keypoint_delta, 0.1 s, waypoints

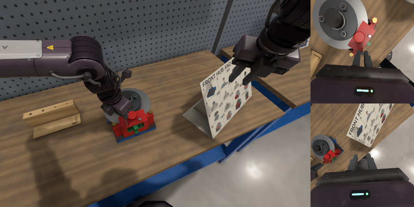R 233 267 309, 0 96 29, 96 8 -25, 28. L -121 458 321, 11 98 14, 80 0 -60, 11. Base. Head 0 50. Camera 654, 0 77 64, 100 0 0

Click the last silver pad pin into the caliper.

R501500500 L504502505492500507509500494 B500500500 E503500
